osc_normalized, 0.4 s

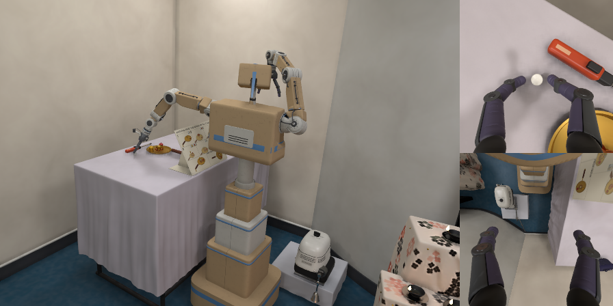R 283 34 1421, 0 0 -100, 0 100 0, 126, tips 0 -74 146, 0 74 147. L -121 831 947, -28 39 -87, 81 58 0, 36, tips 0 27 146, 0 -26 147. Base. Camera -1725 -909 1765, 81 49 -33, 53 -84 6

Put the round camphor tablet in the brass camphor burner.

[0.000, 0.000, 0.000, 0.000, 0.000, 0.000, -1.00, 0.000, 0.000, 0.000, 0.000, 0.000, 0.000, 0.002, 0.002, -0.059, 0.000, 0.000, 0.000, 0.43, 0.000, 0.000, 0.000, 0.000, 0.000, 0.000, 0.000, 0.000, 0.000]
